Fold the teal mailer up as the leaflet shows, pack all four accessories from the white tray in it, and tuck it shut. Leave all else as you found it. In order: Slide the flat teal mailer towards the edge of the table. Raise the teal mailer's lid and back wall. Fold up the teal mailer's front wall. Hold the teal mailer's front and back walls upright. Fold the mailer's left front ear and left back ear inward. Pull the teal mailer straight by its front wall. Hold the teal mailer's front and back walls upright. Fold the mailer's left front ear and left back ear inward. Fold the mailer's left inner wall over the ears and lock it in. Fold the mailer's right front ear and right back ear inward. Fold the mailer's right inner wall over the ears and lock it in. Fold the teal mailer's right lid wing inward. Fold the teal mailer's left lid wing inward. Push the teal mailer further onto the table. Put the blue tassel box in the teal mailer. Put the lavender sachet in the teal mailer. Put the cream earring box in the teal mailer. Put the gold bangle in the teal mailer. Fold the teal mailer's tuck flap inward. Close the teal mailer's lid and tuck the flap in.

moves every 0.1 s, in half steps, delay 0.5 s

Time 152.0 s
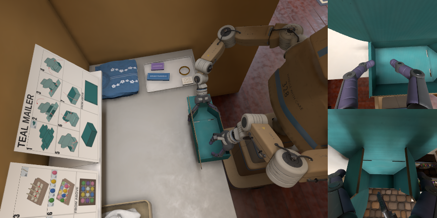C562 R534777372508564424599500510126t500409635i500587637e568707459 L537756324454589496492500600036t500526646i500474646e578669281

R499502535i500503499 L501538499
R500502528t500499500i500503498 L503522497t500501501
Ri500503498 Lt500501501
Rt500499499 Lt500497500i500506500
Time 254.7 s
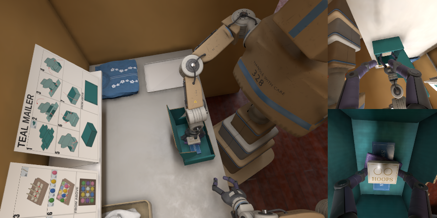C562 R515774342500600500598500519065t500460646i500541646e513674387 L540741282475570567403483482026t500521646i500479647e610676246

Rt500493500i500509500
Ri500501500
hold
hold
R500496503i500498500
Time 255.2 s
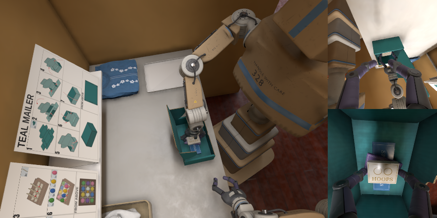C562 R515774342500600500598500519078t500453646i500547646e513674387 L540741282475570567403483482026t500521646i500479647e610676246

R500492503i500499500
R500472503
R504450504
R516420513
R530402530499500501500
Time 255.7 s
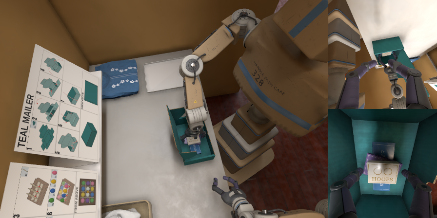C562 R515774342500600500598500519092t500446646i500555647e513674387 L540741282475570567403483482026t500521646i500479647e610676246

R541422566493500504500
R549456598487500504500
R540480622486498506500
R518490634486498506500
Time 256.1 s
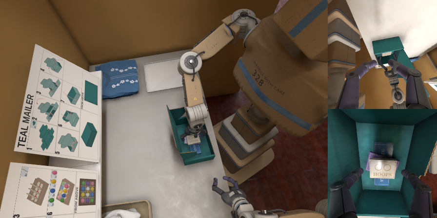C562 R515767342500600500598500519091t500446646i500554646e511671388 L540741282475570567403483482026t500521646i500479647e610676246

R500494641490500501500
R490496643497502494500
R483498650506508486500e500492673
R477500658510516476500
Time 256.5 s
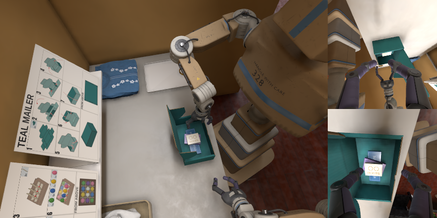C562 R524754356496600493598505519091t500446646i500554646e503662400 L540741282475570567403483482026t500521646i500479647e610676246

R474500670509528475500
R474502675504540482500
R474502681506550494500
R477502673508554508500
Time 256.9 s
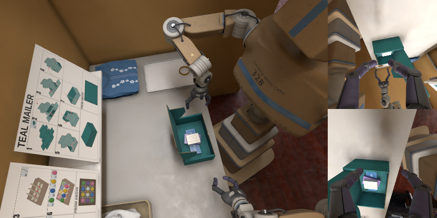C562 R523752385496599487598507518091t500446646i500554646e497663429 L540741282475570567403483482026t500521646i500479647e610676246

R477504661513556513500
R479506646514554508500
R480508627514548503500
R484510600511538500500
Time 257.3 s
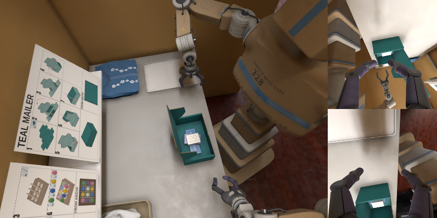C562 R518753416508599490600492499091t500446646i500554646e510662472 L540741282475570567403483482026t500521646i500479647e609676246

R487530564507526499500
R494558528504514499500
R500554511504506501500
R501524504
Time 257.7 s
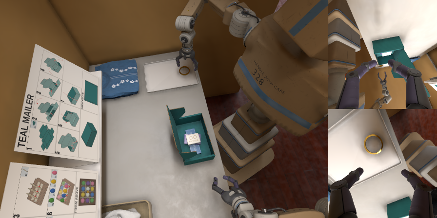C562 R512755454499600495590498457091t500446646i500554646e538663496 L540741282475570567403483482026t500521646i500479647e609676246

hold
hold
hold
hold
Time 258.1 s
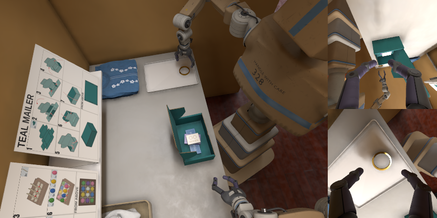C562 R510764466501600499582499443091t500446646i500554646e542663498 L540741282475570567403483482026t500521646i500479647e609676247

hold
R501496496
hold
hold
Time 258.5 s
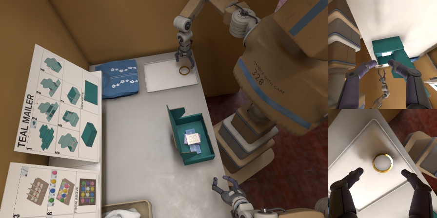C562 R510765466500600500582500442091t500446646i500554646e541663497 L540741282475570567403483482026t500521646i500479647e609676246

hold
R500532497
R499564496
R499558499
R503538500
R503526500
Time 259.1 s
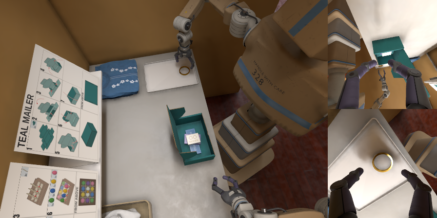C562 R510765465500600500582500443091t500446646i500554646e540663497 L540741282475570567403483482026t500521646i500479647e609676247

R503524500
R503514500
hold
hold
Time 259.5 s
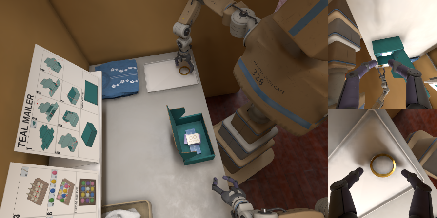C562 R509775465500600501582500443091t500446646i500554646e533665493 L540741282475570567403483482026t500521646i500479647e609676247

Rt500505500i500494500
Rt500511500i500488500
R501498499t500511500i500487500
Ri500487500
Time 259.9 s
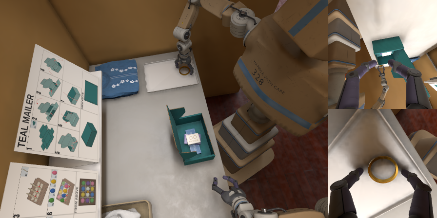C562 R509781465500600500582500443091t500446646i500554646e530666491 L540741282475570567403483482026t500521646i500479647e609676246

Rt500504500i500495500
Rt500493500i500498500
Rt500498500i500492500
Rt500504500i500484499
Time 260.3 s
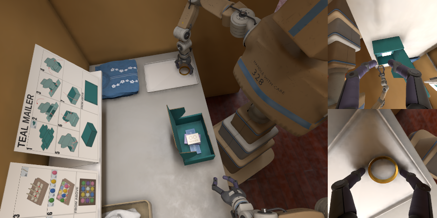C562 R509780465500600500582500443078t500453646i500547646e530666491 L540741282475570567403483482026t500521646i500479647e609676247

R503498500t500513499i500477497
Ri500481497
Rt500515499i500481497
hold
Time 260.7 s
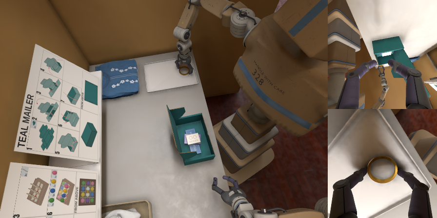C562 R509780465500600500582500443071t500456646i500543646e530666491 L540741282475570567403483482026t500521646i500479647e609676247

Ri500480497
R503494500
R503472500
R503446492500498500500
R510428456499492501500
R516424417497486503500
R518430383497478503500
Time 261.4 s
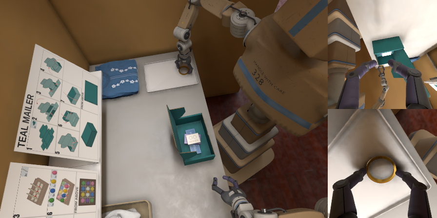C562 R509780465500600500582500443067t500455646i500538646e530666491 L540741282475570567403483482026t500521646i500479647e609676247

R521440366497472503500
R524452360494462497500
R523464364493456490500
R523472367493450490500
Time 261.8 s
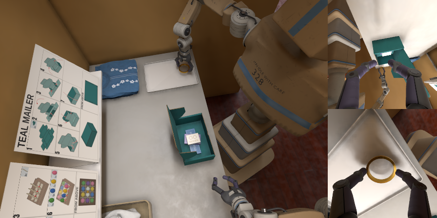C562 R510773464500600500582500443067t500455646i500539646e535664494 L540741282475570567403483482026t500521646i500479647e609676247

R524474363493444496500
R527478363492444506500
R527482363490450516500e441498350
R526488364489464520500e456490343
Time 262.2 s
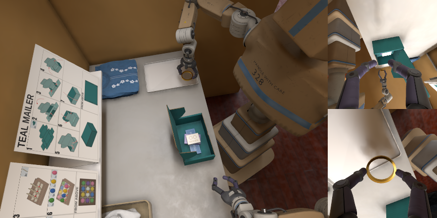C562 R514759435498600496593500463067t500455646i500539646e521664485 L540741282475570567403483482026t500521646i500479647e609676247

R524492363490478518500e475490336
R521496363497490508500e494488339
R516498360503496500500e513474343
R506502361510500496500e531482353
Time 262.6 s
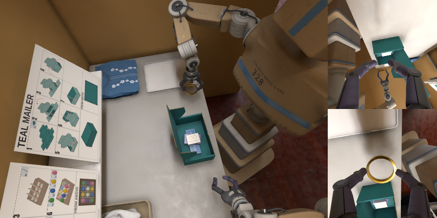C562 R518754407502600492600498500067t500455646i500539646e503665459 L540741282475570567403483482026t500521646i500479647e609676246

R493504366514500492500e543496367
R473516383514500492500
R458536401511500494500
R463558443506500497500
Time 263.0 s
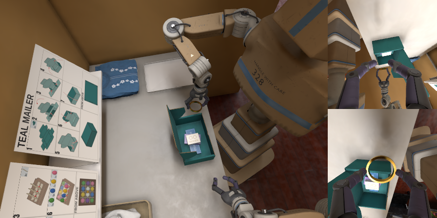C562 R522753381493599487598509518067t500455646i500539646e497663425 L540741282475570567403483482026t500521646i500479647e609676246

R477568477
R489558500
R496538504
R500518506
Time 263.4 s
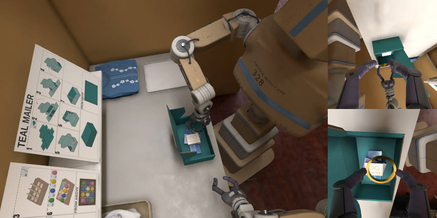C562 R520755349499600497598502519067t500455646i500539646e506661396 L540741282475570567403483482026t500521646i500479647e609676246

hold
R500498506
hold
hold
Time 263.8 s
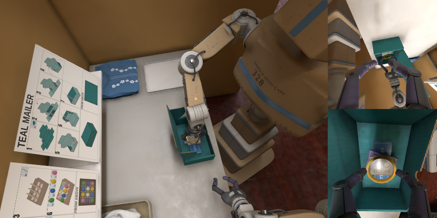C562 R515766341501600501598499519067t500455646i500539646e512670387 L540741282475570567403483482026t500521646i500479647e610676246

hold
R500498506
R501498507
R501498507
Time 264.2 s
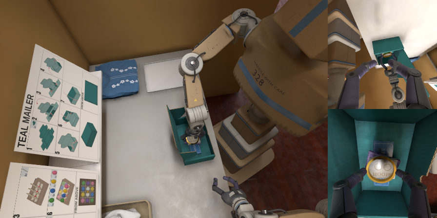C562 R515770341500600500598500519067t500455646i500539646e512672387 L540741282475570567403483482026t500521646i500479647e610676246

hold
hold
Rt500511499i500483497 L489508531501500496500
Rt500505500i500493500 L476520561501500490500
R500496503t500499500i500501500 L467526575501500487500
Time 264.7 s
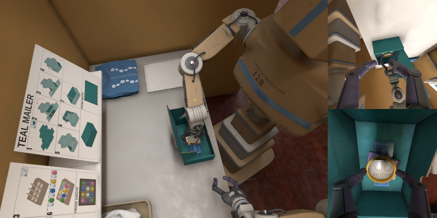C562 R515770341500600500598500519067t500455646i500539646e512672387 L540741282475570567403483482026t500521646i500479647e610676246

R500492503t500497500i500503500 L467526575503498489500
R501478504t500495500i500504500 L470524572501498490500
R504458504t500494500i500509500 L472524571501498490500
R514428508t500497500i500508500 L470526572501500490500
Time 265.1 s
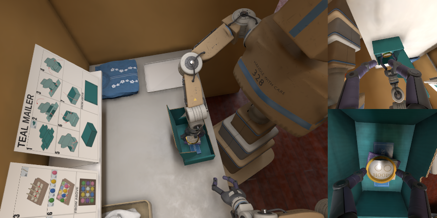C562 R515770341500600500598500519067t500455646i500539646e512672388 L539742284476570568403484482026t500521646i500479647e608677247

R521404513496500501500t500501500i500505500 L473522566501500490500
R524388507477498511500e470430547 L483512542e467500538
R520390500463498520500 L496502518499498499500e484502516
R516428499472498514500
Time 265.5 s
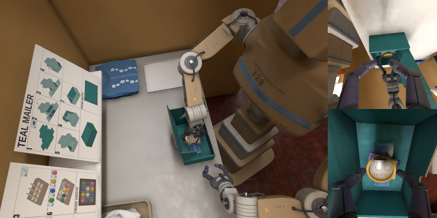C562 R515769342500600500598500519073t500452646i500542647e512671388 L532748298482570569402493481026t500521646i500479647e597680256

R507472499
hold
R503498500
R501488504497500500500t500507500i500494500 L503500503
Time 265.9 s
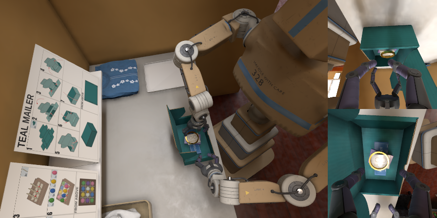C562 R518750342496600493598505519082t500450646i500549647e507659394 L526753311487570570402500482026t500521646i500479647e588682266

R492444506484498504500t500513500i500488500 L503510503
R480400508472494508500 L504522504
R467382507469494508500t500508500i500488500 L504526504
R458382503473494507500t500511500i500488500 L503524503
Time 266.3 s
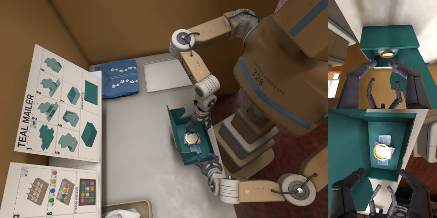C562 R519741342490597480597514519082t500450646i500549647e504654399 L526753311486571569402500481026t500521646i500479647e588683266

R448390496482496504500t500512500i500488500 L503520500
R442398490490498504500t500508498i500489498 L504516501
R429410486496500501500t500504500i500496500e510460524 L504514501
R418428483t500509498i500488497 L506512500
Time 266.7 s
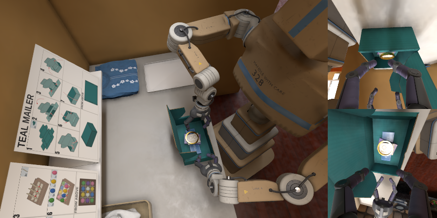C562 R518734342488596473597517519065t500459646i500541647e502648407 L526755311486571569402500481026t500521646i500479647e587684268

R418462483t500517495i500477492 L506512497
R428492484t500499500i500501500
R458506491i500509503 Lt500501500
hold
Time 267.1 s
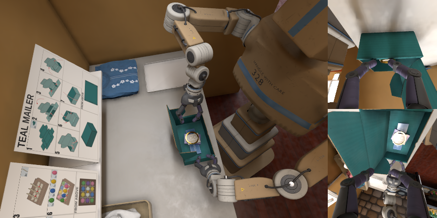C562 R506708341485589456595526519036t500473646i500526647e501639421 L526761312486570570402500481025t500521646i500479647e585685271

Rt500496501
hold
Lt500499500i500502500
R501498499 Lt500495499i500507499
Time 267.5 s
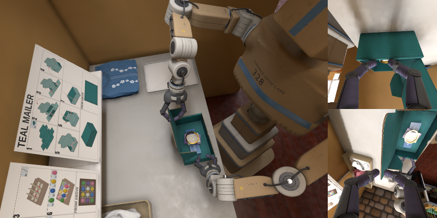C562 R489699338486589456595525519009t500485643i500511642e502636422 L526761312486570570402499481025t500521646i500479646e585686272

R504506499 Lt500492498i500511497
R510520499
R511532500 Lt500494498
R508536500 Lt500498499i500505499
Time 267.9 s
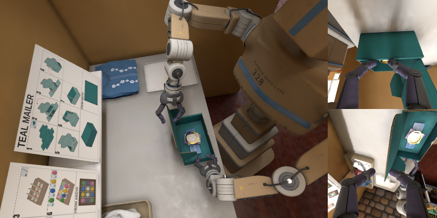C562 R487699338485588456595526518033t500475646i500524647e502636422 L526761312486570570402499481025t500521646i500479646e585686272

R507528501 Lt500501500i500500501
R504512501 Li500499502
Lt500502501i500497502
R504498499 Lt500502501i500496502
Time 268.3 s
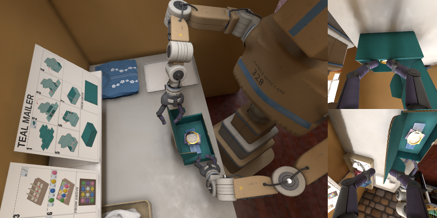C562 R488702337485588456595525518033t500475646i500524647e501637421 L525761312486570570402499481015t500517645i500485644e584686272

Lt500502501i500495502
Rt500504500i500495500 Lt500503501
hold
Rt500504500i500495500 Li500494502
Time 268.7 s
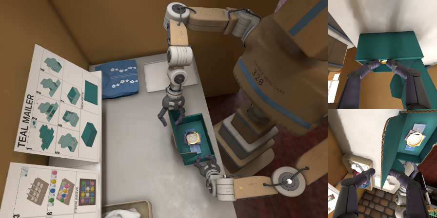C562 R488707338485588456595526518033t500475646i500524647e500641422 L525761312486570570402499481014t500517644i500486644e585686272

Rt500504500i500495500
Rt500504500i500495500
Rt500504500i500495500
Rt500504500i500495500
Rt500504500i500495500
Rt500504500i500495500
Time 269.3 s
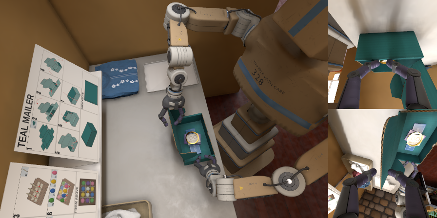C562 R488708338485588456595526518026t500478646i500521647e500641422 L525761312486570570402499481014t500517644i500486644e585686272

Rt500504500i500494500
Rt500504500i500494500
Rt500504500i500494499
Rt500504500i500498499
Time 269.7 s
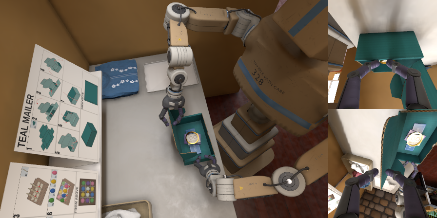C562 R488708338485588456595526518016t500483646i500515647e500641422 L525761312486570570402499481015t500517644i500486644e585686272

Rt500505498i500490496
Rt500516492i500475486
Rt500525484i500462473
R520498503t500526483i500461470
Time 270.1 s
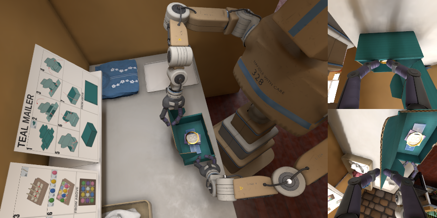C562 R488708338485588456595526518004t500488646i500509647e500641422 L525761312486570570402499481015t500517644i500486644e585686272

R548496509t500527483i500461471
R565496511t500526484
R561498510
R547504507500500508500
R534512506497500520500
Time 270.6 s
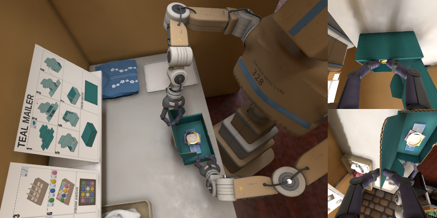C562 R488708337485588456595525518000t500491645i500506646e500641422 L525761312486570570402499481015t500517644i500486644e585686272

R531524506494500531500e507496467
R534536503493500538500e513492445
R538546501494500542500e527484411
R537556503496500541500e550478377
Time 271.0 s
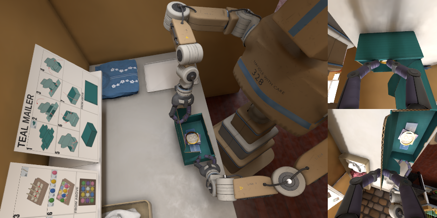C562 R499708340484588455595526518000t500492645i500506646e500640422 L525761312486570570402499481015t500517644i500486644e585686272

R527548501496500533500e554488381
R513522499e533496436
R506508500
Rt500525486i500461471
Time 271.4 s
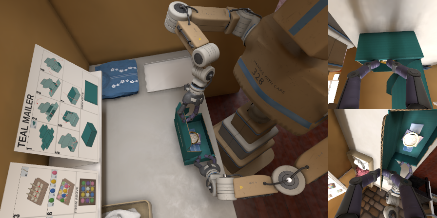C562 R505710341466581451587546516000t500491645i500504644e502637416 L525761312486570570402499481015t500518645i500486644e584686272

L508508497
hold
hold
R513514499t500513494i500478488e511500483
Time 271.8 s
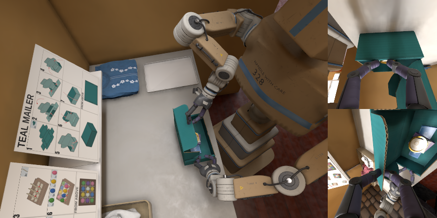C562 R510717342450570449575565514000t500492644i500505645e511634397 L525761312486570570402499481015t500518645i500486644e584686273

R521526501t500501500i500499500e527498462
R523536500t500498500i500502500e531502455
R518542499t500496500i500503499e528510458
R514546500t500489501i500511499
